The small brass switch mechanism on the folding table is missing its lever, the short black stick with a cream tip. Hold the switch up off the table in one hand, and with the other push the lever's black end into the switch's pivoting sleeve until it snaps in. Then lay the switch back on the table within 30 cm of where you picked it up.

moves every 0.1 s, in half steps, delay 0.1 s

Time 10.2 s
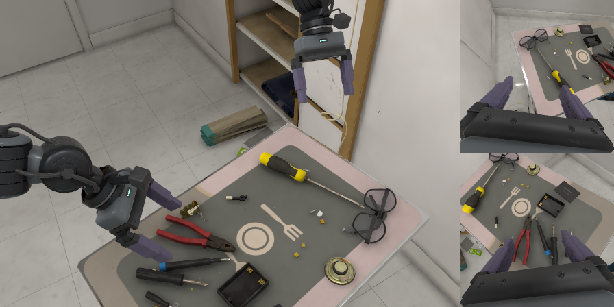C546 R462645344557582497494500400094e347569345 L539636416509578438402496480094e555517492

L427524457503534499500
L420526454503536499460
L418524453501538498460
L418524454501540498472
L419526455503538499500
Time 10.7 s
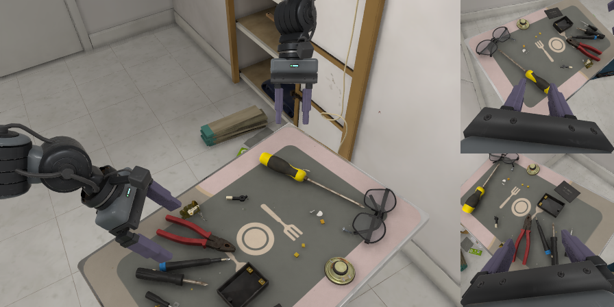C546 R462645344557582497494500400094e347569345 L519643404491578439401498513039e547532496

L421526456503538499500
L419524455503538499500
L418526454504538497500
L416526454503538499500
L415528451503538499500
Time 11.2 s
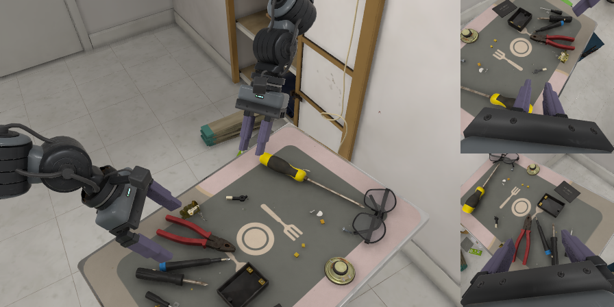C546 R462645344557582497494500400094e347569345 L496650392471580448412500548027e540551489

L413528450501538498500
L411528449501536498500
L412528452504534497500
L429522462503528499500
L451514473501520498500e475530455
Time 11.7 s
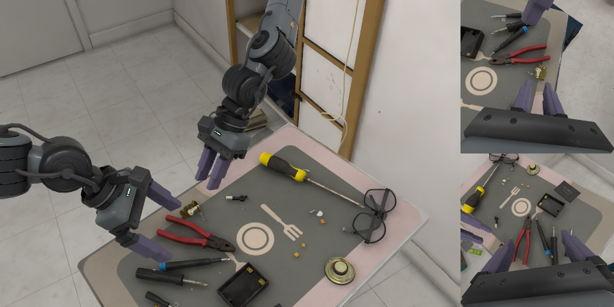C546 R462645344557582497494500400094e347569345 L472658378457582461433500574027e532569471

L476508489501510498500e482518478
hold
hold
hold
hold
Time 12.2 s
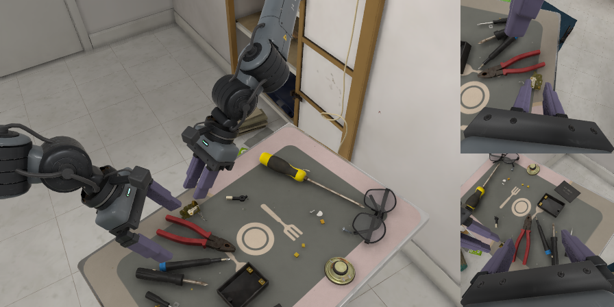C546 R462645344557582497494500400094e347569345 L468659376455582464438500579027e528573465

hold
L492510494e502502486
L485522489e505504471
L485526489e504502469
L490526493e505500471
L495524497e504500478
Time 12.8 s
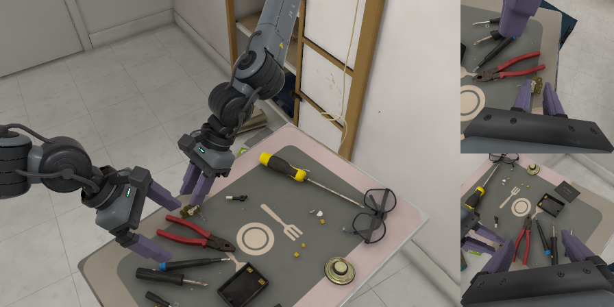C546 R462645344557582497494500400094e347569345 L465663374455582464438500578027e529574460

L500520500e503502484
R500500500 L499516502e503500488
L499512502e504498491
L496506503e504498491
L500506500e506496492
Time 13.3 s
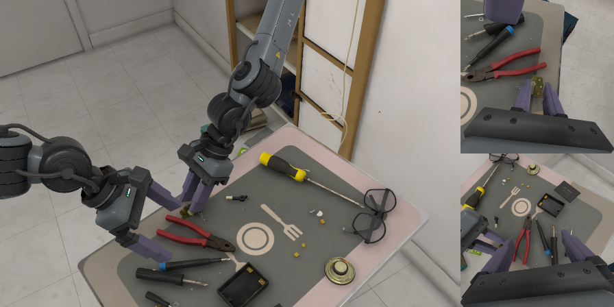C546 R462645344557582497494500400094e347569345 L464668374455582464438500579027e530574456

hold
hold
hold
L499500502500502500474
hold
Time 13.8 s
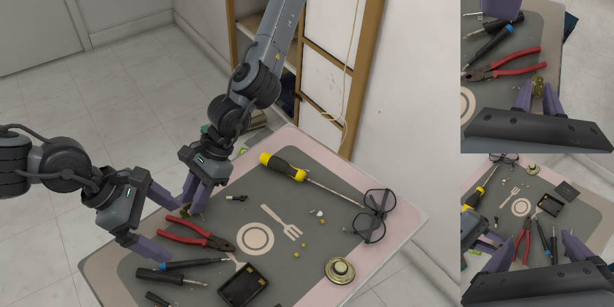C546 R462645344557582497494500400094e347569345 L464669374455582464438500578027e530573455

hold
hold
hold
hold
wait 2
L502478501
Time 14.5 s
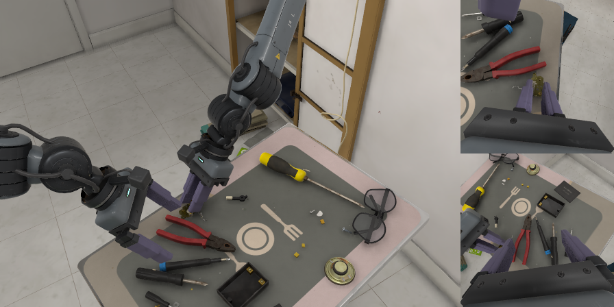C546 R462645344557582497494500400094e347569345 L464669374455582465439500579022e530573454

L505452503
L522436510
R503502504500500500460 L538430518501500498500
R513506519500500500460 L559434530
R525512541500500500460 L572444539499500497500
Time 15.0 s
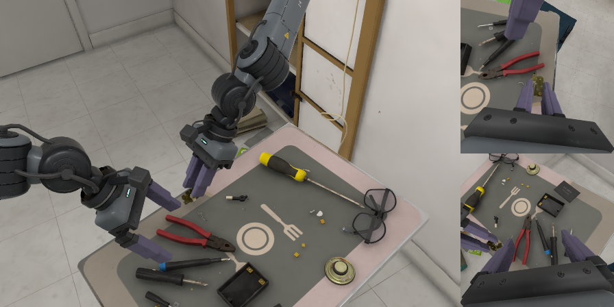C546 R462645344557582497494500400094e347569345 L468656377456582465438501579022e538567459

R539520563 L581450545500500496500
R549526578500502500460 L581450545500500496500
R551530584500502500460 L578450541499500497500
R551532584500500500460 L574454539500500496500
R550536581 L560464533
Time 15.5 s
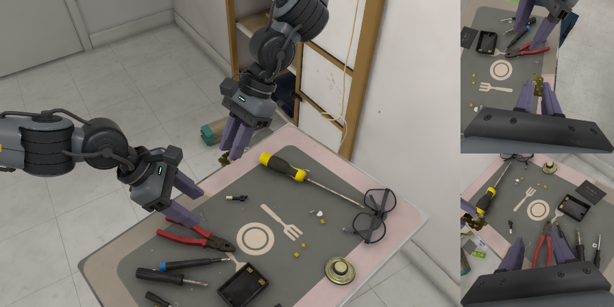C546 R473651361557582497494500400054e357577352 L490641388459584464438504579022e552548471

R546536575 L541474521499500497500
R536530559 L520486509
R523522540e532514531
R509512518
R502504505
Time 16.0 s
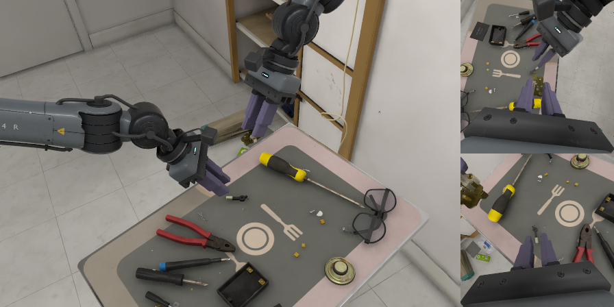C546 R484660379557582497494500400018e370583362 L499635393461585464438505579021e556537476

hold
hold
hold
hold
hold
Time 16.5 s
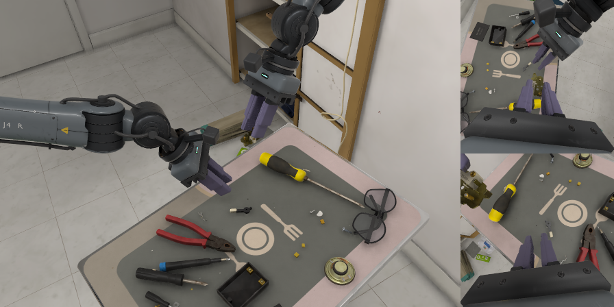C546 R485660380557582497494500400018e370583362 L499635393461585464438505579022e556537476

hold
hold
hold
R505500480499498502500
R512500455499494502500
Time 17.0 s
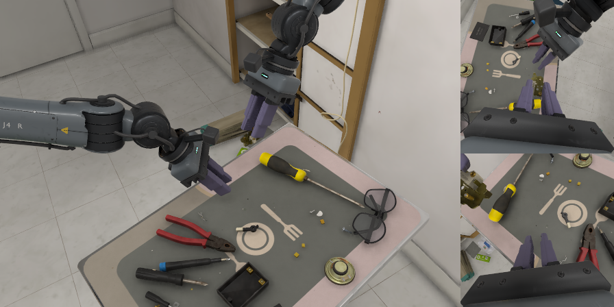C546 R485660380557582497494500400018e370583362 L499635393461585464438505579022e556537476

R518500429500490500500
R521500417500486500500
R516498428500488500500 L500500500
R512498451501492498500
R506500478
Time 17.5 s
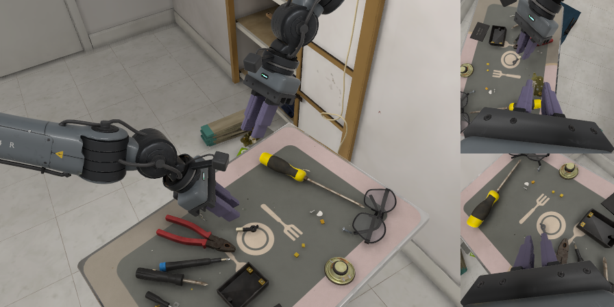C546 R489660362557582501503500400018e375580354 L499635393461585464438505579022e556537476

hold
hold
R500500500
hold
hold
R509514500
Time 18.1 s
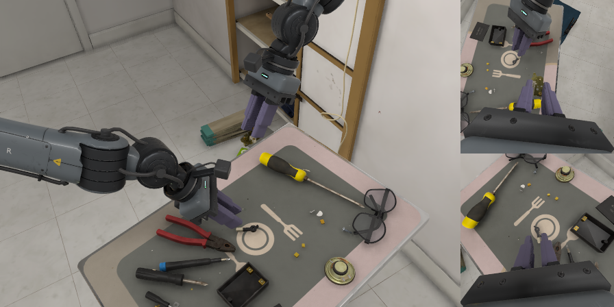C546 R490660360558582503505500400018e376579352 L499635393461585464438505579022e556537476

R517526501
R519528502500498500500
R513528500
R505526498
R500522500
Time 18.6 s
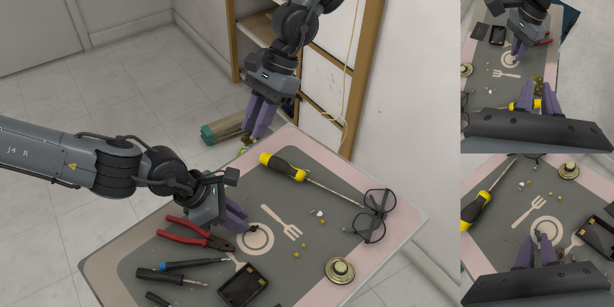C546 R493666360558582503506500400018e382580354 L499635393461585464438505579022e556537476

hold
R500504500
hold
R500502500499500502482
Re499504506
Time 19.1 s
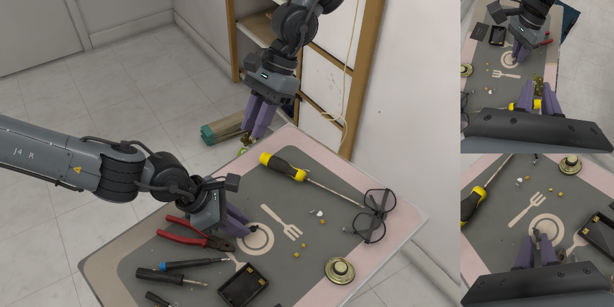C546 R493669360558582503506500400018e383580355 L499635393461585464438505579022e556537476

R500502500500500500500
hold
hold
hold
hold
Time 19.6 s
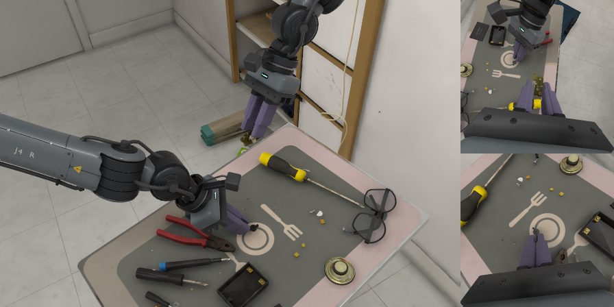C546 R493669360557582503506500400006e383580356 L499635393461585464438505579022e556537476

hold
R499478502 L500500500500504500500
R498452510 L500500500499508502500
R490430531499498497500
R483422554500498496500
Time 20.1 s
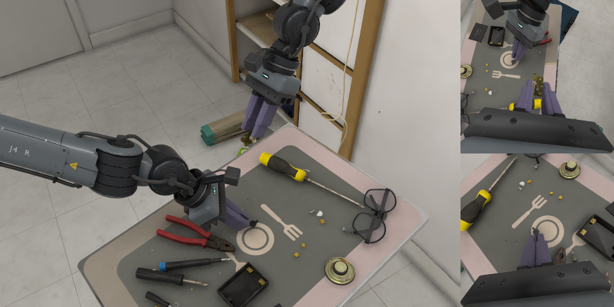C546 R493664361557582503505500400006e380580354 L499635393459584465441505580022e556537476

R477422569501498494500 L499500502
R477422573501496494500e453504511
R477420571501496494500
R481424568500498496500
R492442560500498496500
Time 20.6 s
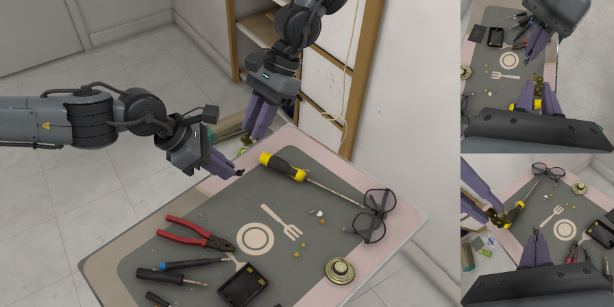C546 R487642378561579504508499400006e368580355 L499635393459584465441505581022e556537475

R505462551
R520482538
R526496525
R518502513
hold
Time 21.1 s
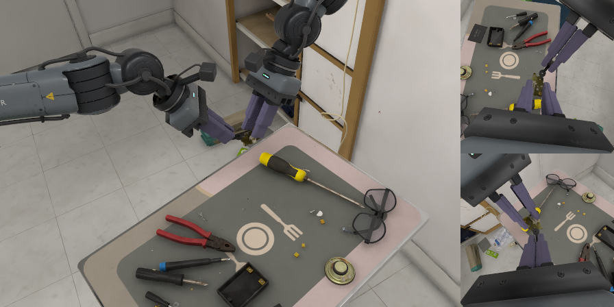C546 R489633390563578505509499400006e370582358 L499635393459584465441505581022e556537475

hold
hold
hold
R505500503499500497500
R508502502497500496500
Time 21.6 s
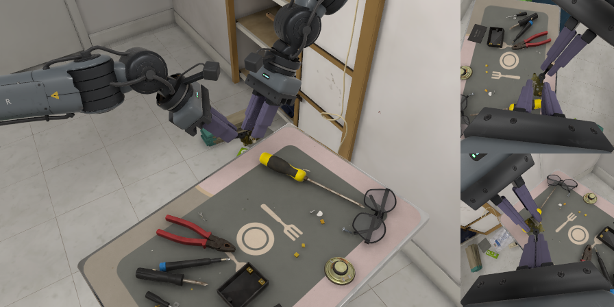C546 R490634391563578505509499400006e370582358 L499635393459584465441505581022e556537475

R506504501
R504504502
hold
R497502501
hold
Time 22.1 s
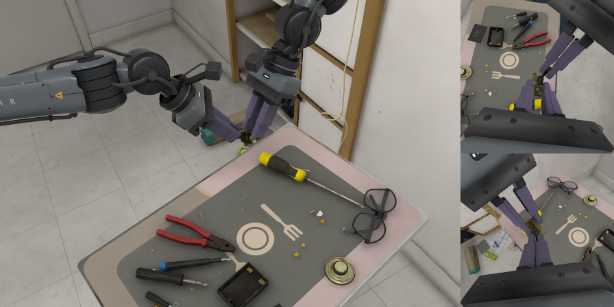C546 R491634391564577504509498400006e371582358 L499635393459584465441505581022e556537475

R499502497
hold
hold
R503500499
R502500501
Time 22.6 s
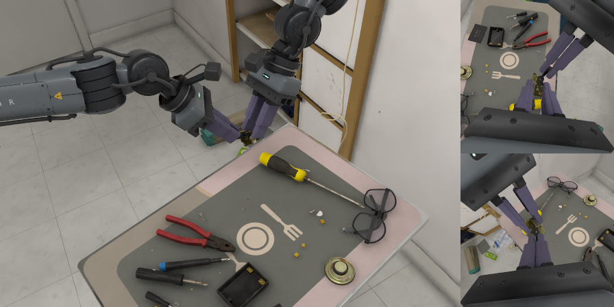C546 R491634391564577504509498400006e371582358 L499635393459584465441505581022e556537475

R501500503
hold
R499502502
R497502501
R498502499e497502507
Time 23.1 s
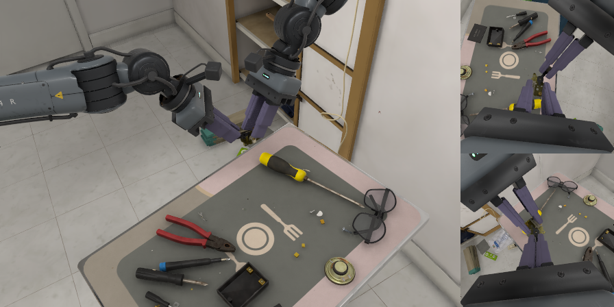C546 R491634391564577504509498400006e371582358 L499635393459584465441505581021e556537475

hold
R502500501
hold
hold
hold
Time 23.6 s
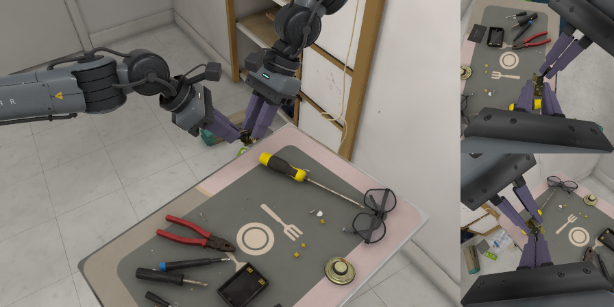C546 R491635391564577504509498400006e371582359 L499635393459584465441505581021e556537475

R500500500
R500502500501500498500
R500504500
R500504500
hold
hold
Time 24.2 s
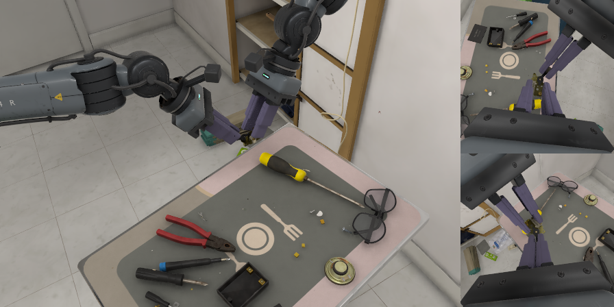C546 R491635391564576504509498400006e371582359 L499635393459584465441505581021e556537475

hold
R500500500500500500510
hold
hold
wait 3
R498496499507500499500
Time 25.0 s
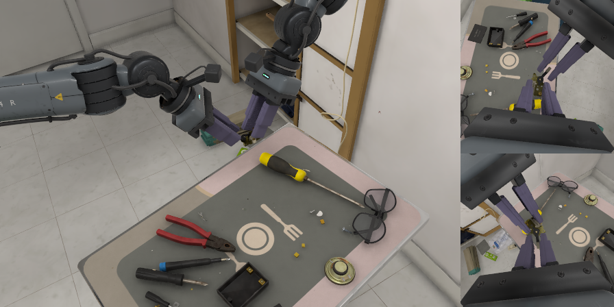C546 R491635391564576504509498400016e371582359 L499635393459584465441505581021e556537475

R492490498517502497500
R490488498527506495500
R493492497534508494500
R498494495537506493500
R503498495537506493500
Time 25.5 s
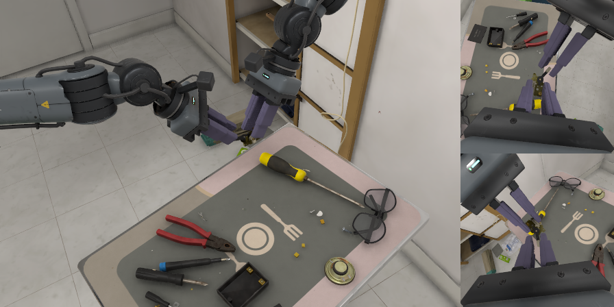C546 R489633391568572515505516401016e366582360 L499635393459584465441505581021e556537475

R503500493537508493500
R503500493537508493500
R503500493537506493500
R505500494537506493500
R505502494537508493500
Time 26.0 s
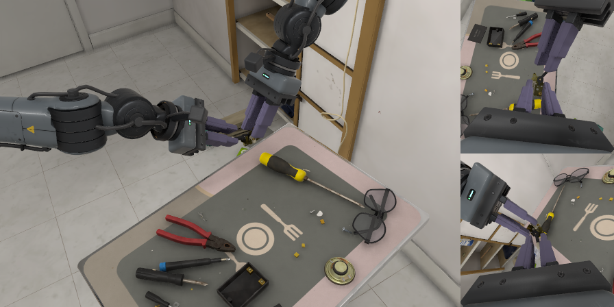C546 R490633389574558534501549413016e364582360 L499635393459584465441505581021e556537475

R504502495537508493500
R504502495537506493500
R504502495537506493500
R504504495537508493500
R504504497537508493500e512508521
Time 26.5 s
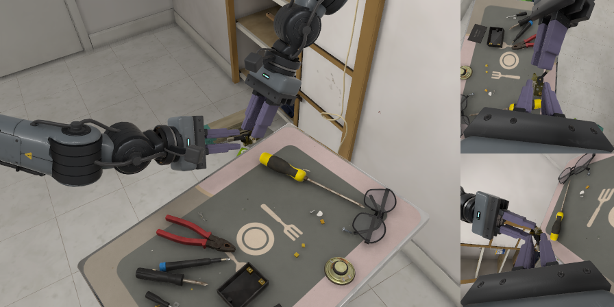C546 R492633387580539546500576435016e365583362 L499635393459584465441505581021e556537475

R503506499537508493500
R504506500537506493500
R503506499536506495500
R503506499536508495500
R502508501535508492500
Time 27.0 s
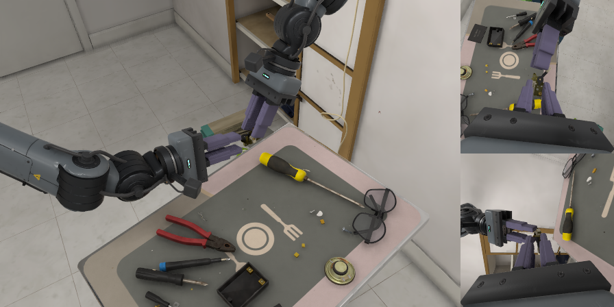C546 R492635387585517550502594465016e369584367 L499635393459584465441505581021e556537475

R504508502535508492500
R506508501534506494500
R508506502529506494500
R511502505520504496500
R513502506
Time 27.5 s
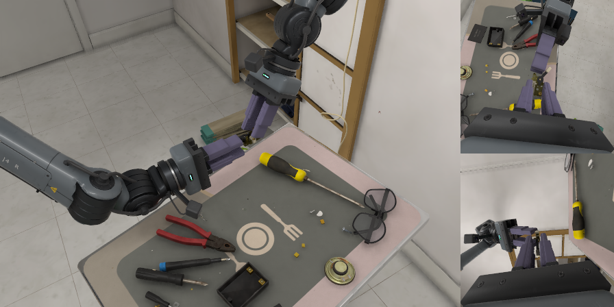C546 R494637387589495546507600496016e378585370 L499635393459584465441505581021e556537475

R511500505
R508500502500500500500
R505500503500500500484
hold
R501500503
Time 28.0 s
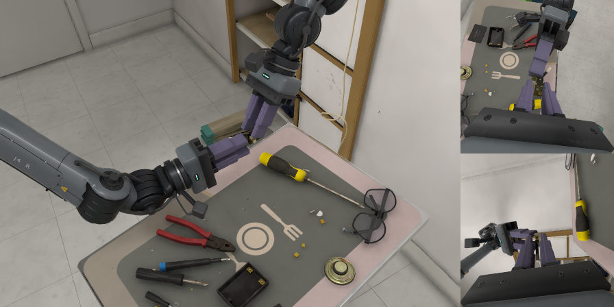C546 R496637388589493545508600500016e381585371 L499635393459584465441505581021e556537475

hold
hold
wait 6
L499500497
hold
hold
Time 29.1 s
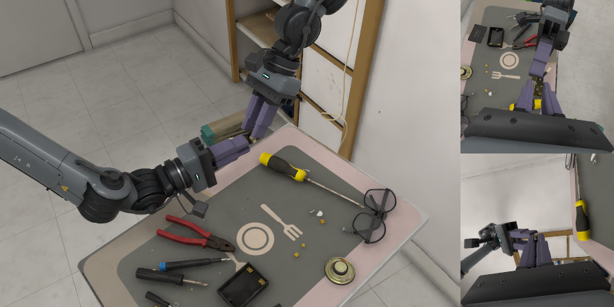C546 R496637388589493545508600500007e381585371 L499635393459584465441505581021e556537475

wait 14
R502500501500500500513
hold
hold
hold
R498500499
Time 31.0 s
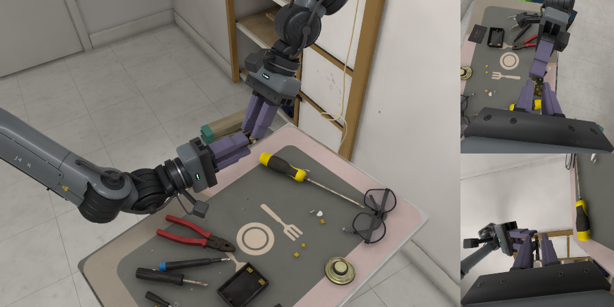C546 R497637388589493545508600500020e381585371 L499635393459584465441505581021e556537475

R482500491497500501500
R462504482493498501500
R448504475484496501500
R447500473474492503500
R457496480467490504500 L494514493
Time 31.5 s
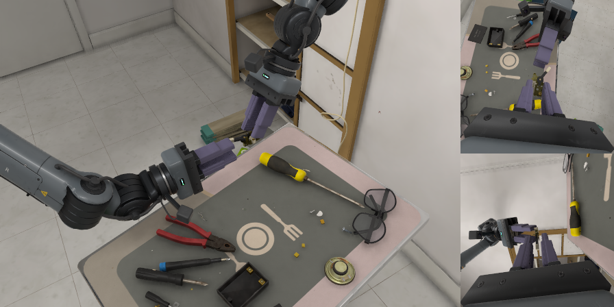C546 R488637384588498547507599491020e374585369 L499635393459584465441505581021e556537475

R467494485464490505500 L488534483501500503500
R470494488464492505500 L478556472500500504500
R471494486465492503500e458488485 L471572462500500504500
R471494486465490503500e463488485 L467580458499500506500
R474494485464490505500 L469580457499500506500
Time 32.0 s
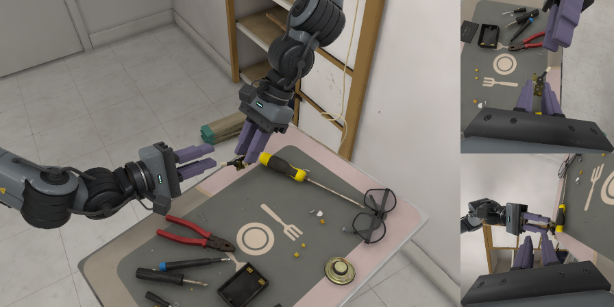C546 R479636380583519552504591459020e360582362 L494649386456583465441503581021e551549470

R474494485464490505500 L475570464500498504500
R471494486464490505500 L481556474501498503500
R471494486464490505500 L489542486
R474494485465492503500 L495530496
R474492485465492503500 L500524500500500500500
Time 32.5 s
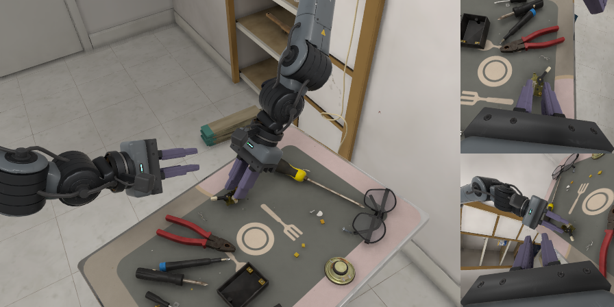C546 R471634376577541549505572431020e350577357 L488665378453581465441500580021e542563459

R474494485467490504500 L500522500
R478494485471492504500 L500514500
R485496491479494503500
R493498497
hold
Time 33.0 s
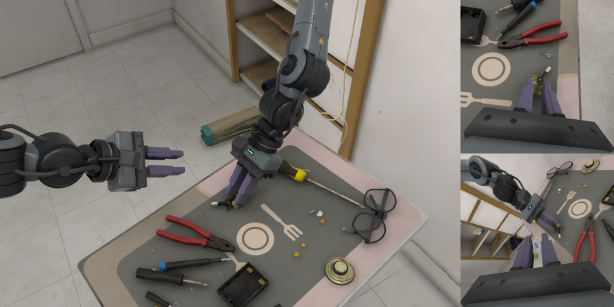C546 R465633373572555541509552415020e344573352 L488669378453581465441500581021e541565458

R500500500500500500500
hold
L500500500500500500511
hold
hold
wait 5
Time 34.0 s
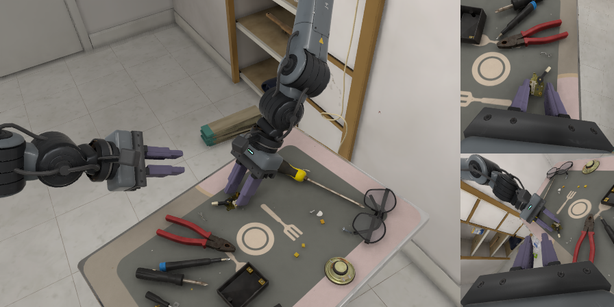C546 R465633373572555541509552415020e343573352 L488669378453581465441500580032e541565458

hold
L504486502
L508468506
L518452513
L528444520
R500500500 L538440527
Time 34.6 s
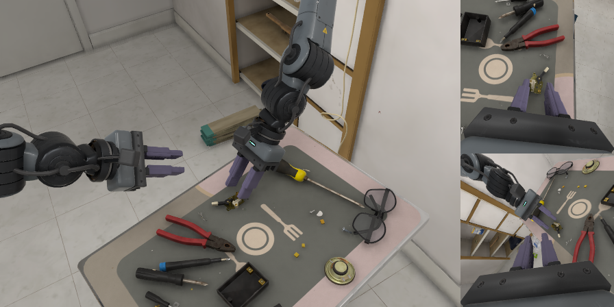C546 R465633373572555541509552415020e343573352 L490662380453581465441500581032e544561461

L542440533
L537450529
L526466519
L512482508
hold
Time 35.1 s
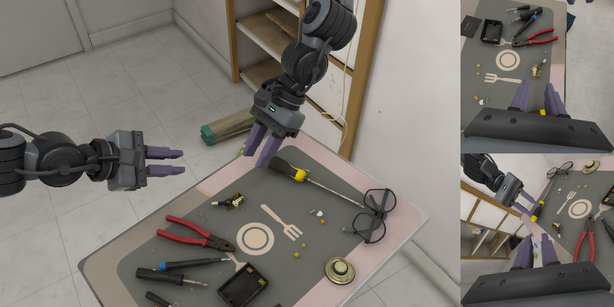C546 R465633373572555541509552415020e343573352 L500648387453581465441500580032e552548469

hold
hold
hold
hold
L500500500
